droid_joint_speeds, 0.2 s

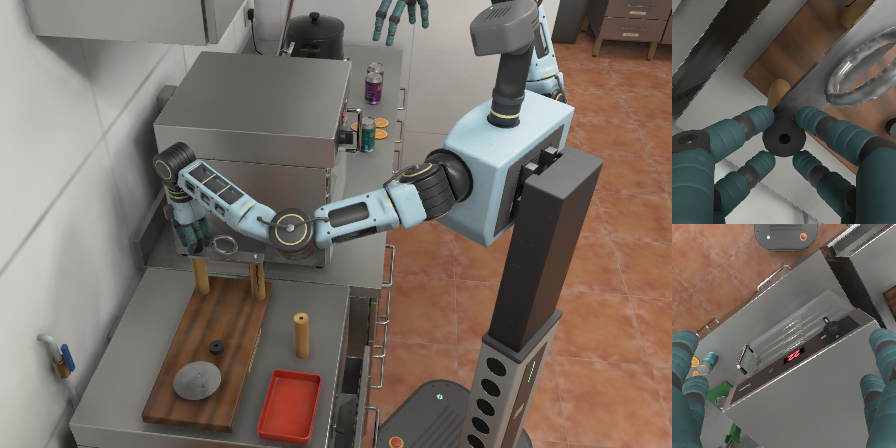R joints 157 4 -111 57 -25 115 146, 349 -13 594, 0 0 -100, 0 100 0, 112, tips 19 -66 131, 19 66 131, -19 66 131, -19 -66 131. L joints 58 54 -32 61 -120 109 161, 511 505 191, -5 -4 -100, -98 21 4, 14, tips 18 16 131, 19 -15 131, -19 -14 130, -19 14 131. Torso joints 864. Base. Camera -480 1130 1178, 51 -58 -64, -74 -67 1

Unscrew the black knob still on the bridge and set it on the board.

[-0.01, -0.02, 0.00, -0.02, 0.00, 0.01, -0.01, 0.00, 0.000, 0.000, 0.000, 0.000, 0.000, 0.000, 0.000, 0.000, 0.000, 0.000, 0.000, 0.000, 0.12, 0.05, -0.16, -0.02, 0.10, -0.02, -1.40, 0.78, 0.001, 0.006, 0.000, 0.000, -0.007, -0.001, 0.000, 0.000, 0.000, 0.000, 0.008, -0.002, 0.000, 0.000, 0.000, 0.00]
